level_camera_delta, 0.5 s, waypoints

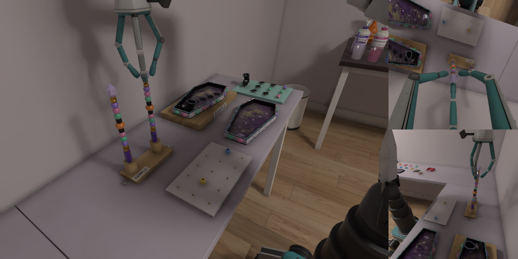R -138 215 570, 0 100 0, -74 0 -68, 30, tips 0 -21 199, 19 11 200, -18 11 200. Camera 492, -2 57 82, 100 3 0

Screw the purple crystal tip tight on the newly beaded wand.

R500501500499354500499i500500500m500500500
